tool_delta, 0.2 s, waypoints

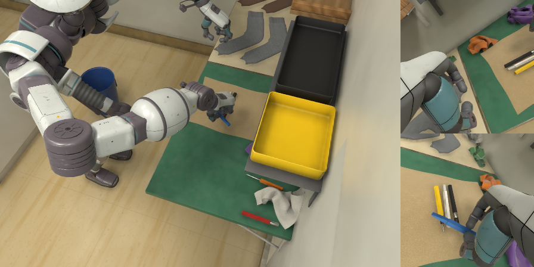R 69 1065 807, 0 100 0, 83 0 55, 0, tips 24 43 132, 27 71 135, 9 55 81. L 59 961 1137, 0 100 -1, -94 1 33, 11, tips 24 -36 133, 26 -80 135, 9 -54 93. Base. Camera 1918, -1 83 56, 100 1 0

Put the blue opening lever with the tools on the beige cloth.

R513512500500500520500t501503500i501498499m500500500 L499500500500500500501t500500500i500500500m500500500 B500500500
